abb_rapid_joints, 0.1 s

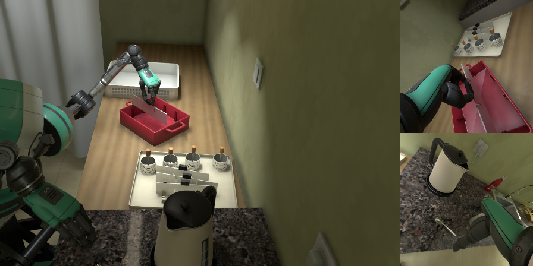R joints 136 59 -67 105 -91 105 -135, 500 -238 310, 0 0 -100, 100 0 0, 96, tips 15 -12 123, 21 106 124, 4 106 125, -13 107 122, -28 104 102. L joints -16 69 87 84 95 -111 -46, 322 624 158, 2 0 -100, -90 44 -2, 13, tips 17 -29 124, 16 -69 125, 6 -45 63, -10 -43 56, -22 -42 51. Torso joints 105. Base. Camera 880 -678 960, -19 80 -56, 96 28 8
T_ROB_R: MoveAbsJ [136.1,58.8,-67.2,105.2,-91.2,105.4,-134.8], vmax, fine, tool0;
T_ROB_R: g_MoveTo 96.0;
T_ROB_R: Set_thumb [14.9,-12.0,123.1];
T_ROB_R: Set_index [21.1,105.7,124.2];
T_ROB_R: Set_middle [3.9,106.3,125.3];
T_ROB_R: Set_ring [-12.5,106.7,121.6];
T_ROB_R: Set_little [-28.2,104.4,102.2];
T_ROB_L: MoveAbsJ [-15.9,68.6,86.8,83.6,95.3,-111.4,-45.7], vmax, fine, tool0;
T_ROB_L: g_MoveTo 13.2;
T_ROB_L: Set_thumb [16.5,-28.7,123.9];
T_ROB_L: Set_index [15.9,-68.6,125.2];
T_ROB_L: Set_middle [6.2,-45.3,62.8];
T_ROB_L: Set_ring [-10.2,-43.0,55.7];
T_ROB_L: Set_little [-22.1,-42.0,50.6];
Set_torso [104.7];
Set_base [0.0,0.0,0.0];

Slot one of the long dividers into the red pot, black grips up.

T_ROB_L: MoveAbsJ [-15.9,67.9,86.3,84.0,95.3,-110.8,-46.2], vmax, fine, tool0;
T_ROB_L: g_MoveTo 0.2;
T_ROB_L: Set_thumb [21.2,-68.9,103.8];
T_ROB_L: Set_index [22.5,-26.9,103.7];
T_ROB_L: Set_middle [6.2,-45.0,62.7];
T_ROB_L: Set_ring [-10.6,-42.5,55.5];
T_ROB_L: Set_little [-21.7,-42.0,50.5];
Set_base [0.1,0.0,0.0];
